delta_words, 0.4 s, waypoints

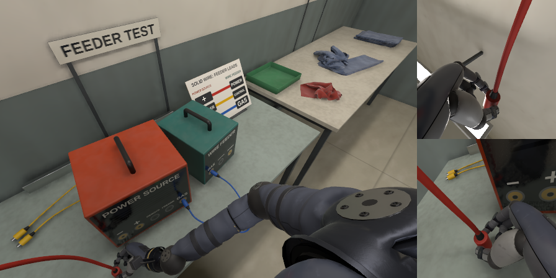R -290 747 139, -66 59 -47, -52 9 85, 10, tips 15 29 124, 17 63 126, 6 44 68, -10 40 60, -21 40 54. L -287 -276 106, -66 -73 15, -23 0 -97, 10, tips 18 -29 124, 18 -64 125, 7 -45 63, -10 -43 56, -22 -41 51. Base. Head -31 46. Camera 793, 0 72 70, 100 0 0

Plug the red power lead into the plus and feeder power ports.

R right 1 up 19 close 10t504528490i504471487m500500496r500501497l500500498 L right 1 up 20 close 10t501473490i502527488m500500500r500500500l500500500 B500500500
